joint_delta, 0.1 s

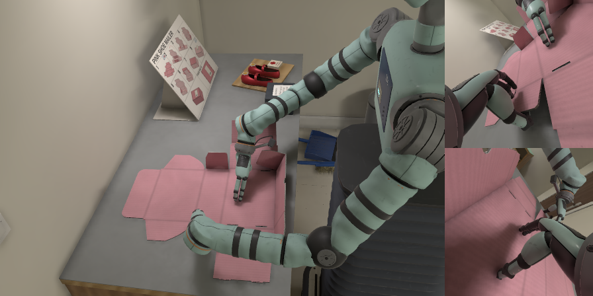R joints 39 21 -49 82 79 -65 -24, 440 7 13, 12 1 -99, 8 100 2, 81, tips 13 -10 103, 18 89 104, 4 90 105. L joints 29 21 -5 66 90 -80 -44, 528 197 15, 9 -18 -98, -45 87 -21, 30, tips 13 -10 91, 13 -69 91, 5 -37 62. Torso joints 343. Base. Camera 255 884 937, 20 -74 -64, -98 -19 -8

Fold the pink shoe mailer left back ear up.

R503491493480497497498492t502506502i499500500m502500501 L505499482551485492571501t500500500i500500501m500500500 B500500500
